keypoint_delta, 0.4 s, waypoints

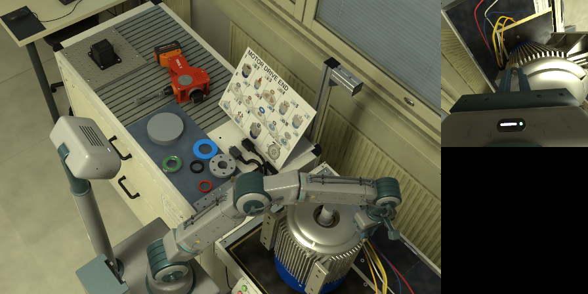R 462 1443 742, 0 100 -1, -92 0 -39, 16. Base. Camera 1798, 1 81 59, 100 -2 0

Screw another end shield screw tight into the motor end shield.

R500500500476500521525500480 B500500500
